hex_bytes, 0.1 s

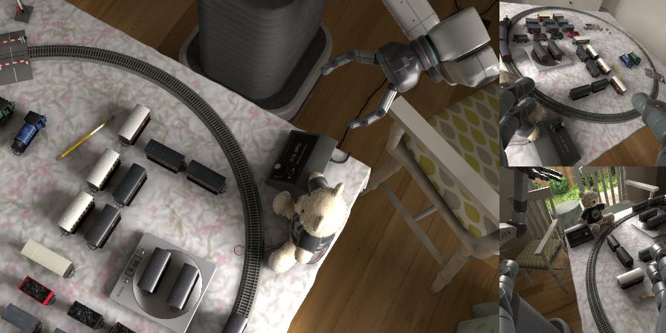R -277 980 829, 76 32 -57, -65 23 -73, 126, tips 0 -75 146, 12 74 147, -12 74 147. L 238 982 546, -82 47 -32, -47 -26 84, 97, tips 0 59 146, 12 -55 147, -12 -55 147. Camera 1336, 6 92 38, 100 -6 0

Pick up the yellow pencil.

7E58027A48008008000008008008008008008008008008007F288B8EA84778D80857E8007E17FA80082D7ED80082D7ED
